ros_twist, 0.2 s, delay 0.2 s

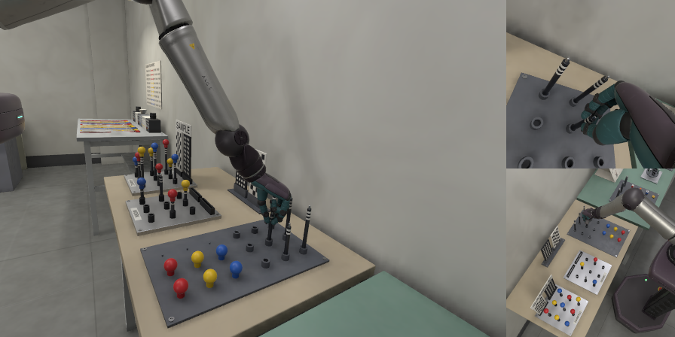R 673 -24 903, 0 0 -100, 98 -19 0, 1, tips 15 39 125, 23 57 126, 6 53 125, -10 41 61, -21 39 56. Base. Camera 369 -553 1208, 40 87 -27, 91 -40 8

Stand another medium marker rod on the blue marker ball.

twist: {linear: {x: -0.005, y: 0.003, z: 0.068}, angular: {x: 0.00, y: 0.00, z: 0.00}}
gripper: {position: 0.000}
thumb: {thumb_x: 0.000, thumb_y: 0.000, thumb_z: 0.000}
index: {index_x: 0.000, index_y: 0.000, index_z: 0.000}
middle: {middle_x: 0.000, middle_y: 0.000, middle_z: 0.000}
ring: {ring_x: 0.000, ring_y: 0.000, ring_z: 0.000}
little: {little_x: 0.000, little_y: 0.000, little_z: 0.000}
cmd_vel: {linear: {x: 0.000, y: 0.000}, angular: {z: 0.00}}
